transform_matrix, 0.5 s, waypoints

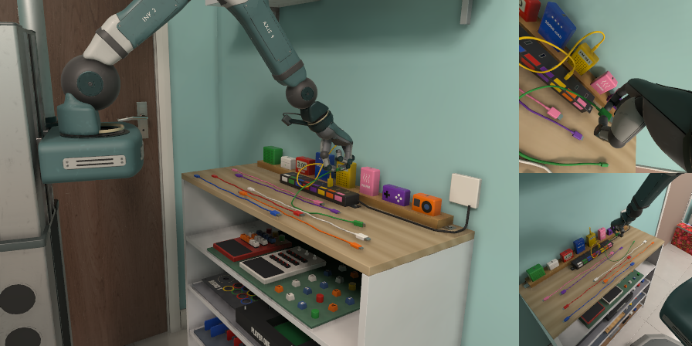R 643 -1 99, 2 -14 -99, 98 18 -1, 4, tips 18 33 106, 18 60 108, 7 44 63. Base. Camera 89 -1000 376, 31 92 -24, 95 -32 1
matrix: -0.178 0.984 0.021 0.643 0.973 0.180 -0.145 -0.001 -0.146 -0.006 -0.989 0.099; gripper: 0.004; thumb: 0.018 0.033 0.106; index: 0.018 0.060 0.108; middle: 0.007 0.044 0.063
base: 0.000 0.000 0.000

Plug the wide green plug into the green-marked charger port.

matrix: -0.174 0.984 0.028 0.685 0.974 0.176 -0.144 -0.002 -0.147 0.003 -0.989 0.046; gripper: 0.000; thumb: 0.018 0.039 0.103; index: 0.019 0.054 0.104; middle: 0.007 0.044 0.064
